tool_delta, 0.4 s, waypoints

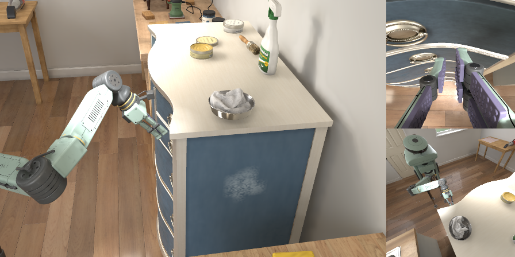R -102 753 1103, 62 78 11, 17 1 -99, 13. Camera 1780, 1 56 83, 100 -2 0

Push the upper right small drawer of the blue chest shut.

R454500441500499500547
